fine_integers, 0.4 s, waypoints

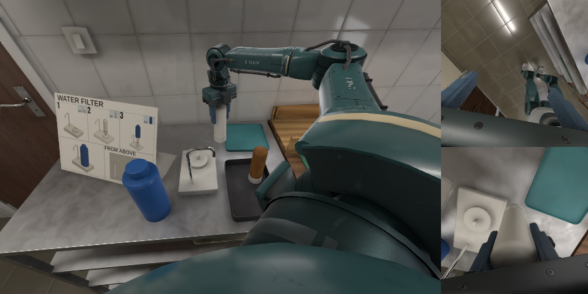R 457 -472 192, 0 0 -100, -22 -97 0, 47. L 402 376 521, 0 0 -100, 0 -100 0, 110. Base. Head -48 43. Camera 85 -62 559, 49 -54 -68, -74 -67 0
45678,-47155,19197,31195,-3533,-67,4724,40229,37649,52109,-31409,-20,-7,11000,0,0,0,-8369,7507

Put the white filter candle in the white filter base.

46525,-37283,21239,31356,2746,-43,3728,40239,37696,52079,-31417,-21,-13,11000,-3,-2,-1,-8349,7500
